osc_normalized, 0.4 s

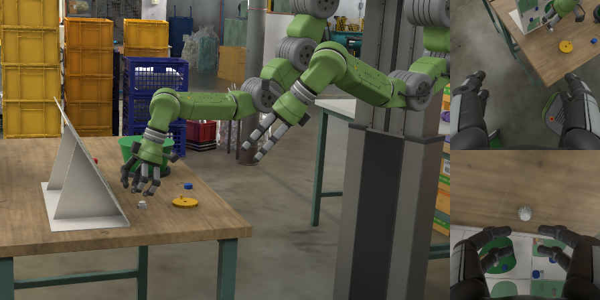R 635 -307 46, 33 -6 -94, 19 98 0, 38, tips 18 -27 131, 18 27 131, -18 27 130, -18 -27 131. L 536 52 239, 35 -47 -81, -82 -57 -4, 126, tips 18 74 147, 18 -74 147, -18 -74 147, -18 74 147. Base. Camera 1575 1069 572, -66 -72 -23, -74 67 5

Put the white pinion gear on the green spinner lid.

[0.000, 0.010, -0.204, 0.001, 0.001, 0.014, 0.58, 0.000, 0.029, -0.016, 0.000, -0.062, -0.025, 0.000, -0.066, -0.021, 0.000, 0.062, -0.025, 0.000, 0.000, 0.000, 0.000, 0.000, 0.000, -1.00, 0.000, 0.000, 0.000, 0.000, 0.000, 0.000, 0.000, 0.000, 0.000, 0.000, 0.000, 0.000, 0.000, 0.000, 0.000]
